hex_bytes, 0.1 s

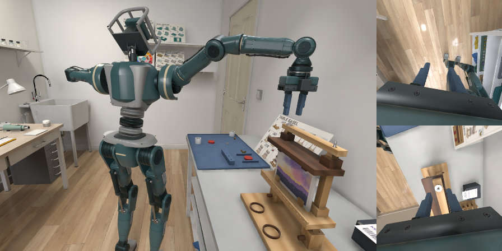R 372 123 648, 1 100 0, 100 -1 6, 36. L -513 217 1450, 0 100 -1, 95 0 -33, 46. Base. Camera 514, 1 28 96, 100 -3 0

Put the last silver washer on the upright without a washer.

800800800800800800ACE800800800800800800954800800800
